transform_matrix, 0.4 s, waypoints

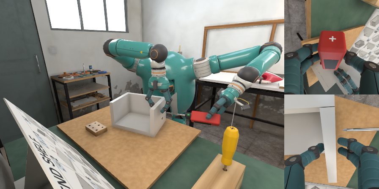R 482 79 119, 0 1 -100, 6 100 1, 26, tips 0 -22 145, 12 20 146, -12 21 146. L 468 287 100, 50 -54 -67, 77 -8 64, 35, tips 0 26 145, 12 -27 146, -12 -27 146. Base. Camera 1069 255 391, -87 -37 -32, -39 92 -3
right matrix: -0.998 0.059 -0.003 0.482 0.059 0.998 0.007 0.079 0.004 0.006 -1.000 0.119; gripper: 0.026; thumb: 0.000 -0.022 0.145; index: 0.012 0.020 0.146; middle: -0.012 0.021 0.146
left matrix: 0.400 0.766 0.503 0.468 0.835 -0.078 -0.545 0.287 -0.378 0.638 -0.671 0.100; gripper: 0.035; thumb: 0.000 0.026 0.145; index: 0.012 -0.027 0.146; middle: -0.012 -0.027 0.146
base: 0.000 0.000 0.000

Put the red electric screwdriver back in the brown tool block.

right matrix: -0.998 0.059 -0.004 0.482 0.059 0.998 0.006 0.079 0.005 0.005 -1.000 0.118; gripper: 0.036; thumb: 0.000 -0.028 0.145; index: 0.012 0.025 0.147; middle: -0.012 0.026 0.146
left matrix: 0.399 0.767 0.502 0.468 0.834 -0.076 -0.546 0.290 -0.381 0.637 -0.670 0.116; gripper: 0.021; thumb: 0.000 -0.005 0.131; index: 0.012 -0.001 0.137; middle: -0.012 0.000 0.136
